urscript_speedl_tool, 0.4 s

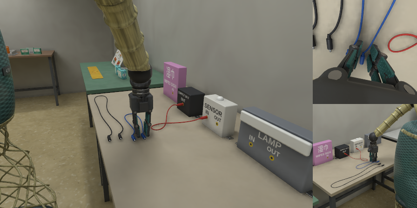R -54 381 731, 1 100 -4, 96 0 27, 23. Base. Camera 400, 0 35 94, 100 0 0

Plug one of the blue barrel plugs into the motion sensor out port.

speedl(in_tool([0.000, 0.000, 0.004, 0.00, 0.00, -0.06]), a=5)
rq_move(227)
set_base([0.000, 0.000, 0.000])
